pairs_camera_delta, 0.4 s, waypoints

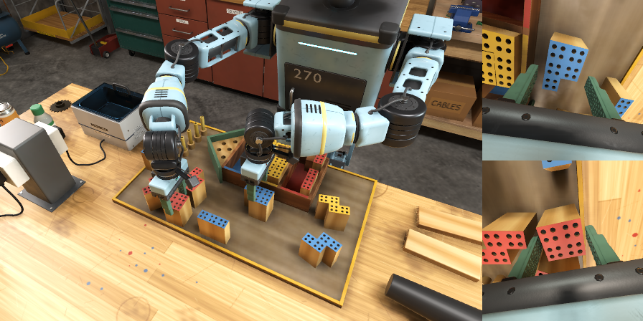R -181 112 894, 2 71 71, -38 66 -65, 64. L 45 72 884, 1 70 71, -44 64 -62, 69. Base. Camera 800, -2 -71 -71

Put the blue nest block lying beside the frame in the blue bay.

R: position x=+0 y=+0 z=+0 rotation rx=+0.0 ry=-0.1 rz=+0.0 | L: position x=-1 y=+22 z=+25 rotation rx=-0.1 ry=+0.1 rz=+0.2 | base forward=+0 left=+0 turn_left=+0.0
